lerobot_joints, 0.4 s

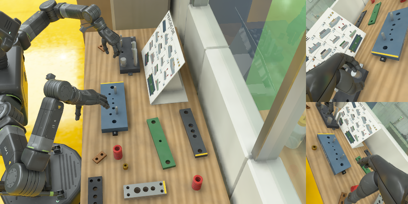R joints 119 77 -68 126 103 -88 29, 369 -269 223, 0 1 -100, 91 42 0, 96, tips 15 -12 123, 21 106 124, 4 106 125, -13 107 122, -28 104 102. L joints 101 55 -76 104 92 -68 5, 524 185 122, 1 0 -100, -71 71 -1, 34, tips 15 -22 125, 24 -71 125, 7 -71 125, -10 -40 66, -22 -39 59. Torso joints 197. Base. Camera 384 -1108 1163, 19 65 -74, 97 -26 1
{"right_j1.pos": 118.8, "right_j2.pos": 77.4, "right_j3.pos": -67.6, "right_j4.pos": 126.5, "right_j5.pos": 102.8, "right_j6.pos": -87.6, "right_j7.pos": 29.0, "right_grip.pos": 100, "right_thumb_x.pos": 15.0, "right_thumb_y.pos": -12.1, "right_thumb_z.pos": 123.1, "right_index_x.pos": 21.1, "right_index_y.pos": 105.7, "right_index_z.pos": 124.2, "right_middle_x.pos": 4.0, "right_middle_y.pos": 106.3, "right_middle_z.pos": 125.3, "right_ring_x.pos": -12.5, "right_ring_y.pos": 106.7, "right_ring_z.pos": 121.6, "right_little_x.pos": -28.1, "right_little_y.pos": 104.4, "right_little_z.pos": 102.2, "left_j1.pos": 100.9, "left_j2.pos": 54.8, "left_j3.pos": -75.9, "left_j4.pos": 103.7, "left_j5.pos": 91.9, "left_j6.pos": -68.1, "left_j7.pos": 5.2, "left_grip.pos": 35, "left_thumb_x.pos": 15.2, "left_thumb_y.pos": -22.3, "left_thumb_z.pos": 124.6, "left_index_x.pos": 24.3, "left_index_y.pos": -71.2, "left_index_z.pos": 125.0, "left_middle_x.pos": 6.8, "left_middle_y.pos": -71.4, "left_middle_z.pos": 125.4, "left_ring_x.pos": -10.0, "left_ring_y.pos": -39.9, "left_ring_z.pos": 65.7, "left_little_x.pos": -21.5, "left_little_y.pos": -38.6, "left_little_z.pos": 59.1, "t1.pos": 197.1, "forward.pos": 0.0, "left.pos": 0.0, "turn_left.pos": 0.0}

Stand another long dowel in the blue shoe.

{"right_j1.pos": 118.7, "right_j2.pos": 77.5, "right_j3.pos": -67.7, "right_j4.pos": 126.6, "right_j5.pos": 102.7, "right_j6.pos": -87.4, "right_j7.pos": 29.0, "right_grip.pos": 100, "right_thumb_x.pos": 14.9, "right_thumb_y.pos": -12.0, "right_thumb_z.pos": 123.1, "right_index_x.pos": 21.1, "right_index_y.pos": 105.6, "right_index_z.pos": 124.3, "right_middle_x.pos": 3.9, "right_middle_y.pos": 106.3, "right_middle_z.pos": 125.3, "right_ring_x.pos": -12.6, "right_ring_y.pos": 106.7, "right_ring_z.pos": 121.6, "right_little_x.pos": -28.2, "right_little_y.pos": 104.3, "right_little_z.pos": 102.2, "left_j1.pos": 99.4, "left_j2.pos": 57.3, "left_j3.pos": -74.3, "left_j4.pos": 83.1, "left_j5.pos": 100.4, "left_j6.pos": -71.3, "left_j7.pos": -19.5, "left_grip.pos": 35, "left_thumb_x.pos": 15.2, "left_thumb_y.pos": -21.6, "left_thumb_z.pos": 124.6, "left_index_x.pos": 24.3, "left_index_y.pos": -70.9, "left_index_z.pos": 125.0, "left_middle_x.pos": 6.8, "left_middle_y.pos": -71.5, "left_middle_z.pos": 125.2, "left_ring_x.pos": -10.0, "left_ring_y.pos": -39.9, "left_ring_z.pos": 65.9, "left_little_x.pos": -20.5, "left_little_y.pos": -38.0, "left_little_z.pos": 58.4, "t1.pos": 198.0, "forward.pos": 0.0, "left.pos": 0.0, "turn_left.pos": 0.0}
